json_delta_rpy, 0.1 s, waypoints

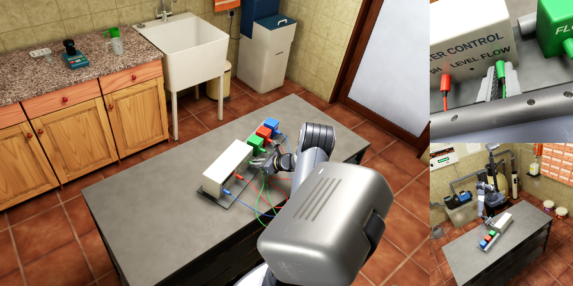R 539 -274 907, 78 30 -56, 35 -94 -1, 14. Base. Camera -137 424 1929, 59 -42 -69, -56 -83 2

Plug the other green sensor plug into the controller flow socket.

{"arm": {"position": {"x": 15.5, "y": 5.6, "z": -0.1}, "rotation": {"roll": 0.1, "pitch": -0.6, "yaw": 0.1}, "grip": 0.00}, "base": {"forward": 0.1, "left": 0.0, "turn_left": 0.0}}
